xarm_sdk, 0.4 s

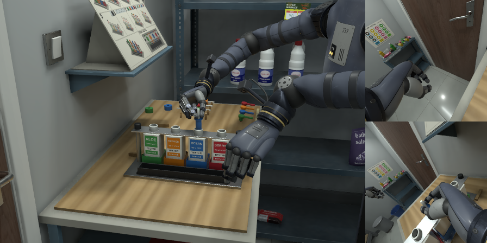R 539 -4 199, -23 89 -40, 97 25 1, 0, tips 16 37 124, 16 55 126, 7 44 66, -10 42 59, -22 41 53. L 499 410 203, 24 -5 -97, -69 -71 -14, 0, tips 15 -37 124, 17 -57 126, 6 -44 74, -10 -40 66, -21 -39 60. Base. Camera 628 1144 610, -3 -94 -35, -100 4 -1
right.set_servo_cartesian([539.0, -3.7, 199.0, 179.0, -66.4, 105.3])
right.set_gripper_position(0)
right.move_thumb(15.7, 37.5, 123.8)
right.move_index(16.2, 55.0, 125.9)
right.move_middle(6.5, 43.8, 66.0)
right.move_ring(-10.4, 42.0, 58.9)
right.move_little(-21.6, 40.8, 53.1)
left.set_servo_cartesian([499.5, 409.9, 202.8, -171.9, -12.0, -45.6])
left.set_gripper_position(0)
left.move_thumb(14.8, -37.0, 124.0)
left.move_index(16.5, -56.9, 125.7)
left.move_middle(6.4, -43.5, 74.2)
left.move_ring(-9.9, -39.9, 65.8)
left.move_little(-21.4, -38.9, 59.6)
base.move(0.0, 0.0, 0.0)

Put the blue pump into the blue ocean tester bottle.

right.set_servo_cartesian([539.9, -4.2, 172.5, 179.0, -66.3, 105.2])
right.move_thumb(16.6, 42.7, 122.2)
right.move_index(17.2, 48.9, 123.7)
right.move_middle(6.5, 44.3, 66.0)
right.move_ring(-10.5, 42.1, 59.1)
right.move_little(-21.2, 40.8, 52.5)
left.set_servo_cartesian([499.4, 409.8, 203.0, -171.9, -12.0, -45.6])
left.set_gripper_position(1)
left.move_thumb(14.8, -36.9, 124.0)
left.move_index(16.5, -56.8, 125.7)
left.move_middle(6.4, -43.5, 74.3)
left.move_little(-20.5, -39.3, 59.4)
